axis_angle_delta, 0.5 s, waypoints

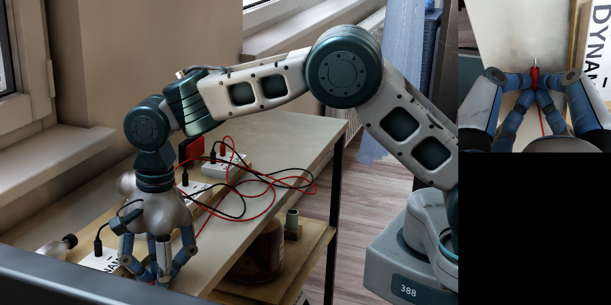R 379 -358 17, 0 0 -100, -62 -78 0, 13, tips 0 -19 157, 18 0 157, 0 14 155, -13 0 155. Base. Camera 1024 228 576, -76 -53 -37, -57 82 0

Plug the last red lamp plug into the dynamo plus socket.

position: 0.0 0.0 2.2; rotation: 0.25 0.93 -0.26 0.4; gripper: 0.0; thumb: 0.0 0.3 -0.1; index: -0.6 0.0 -0.2; middle: 0.0 -0.2 -0.1; ring: 0.1 0.0 -0.1
base: 0.0 0.0 0.0
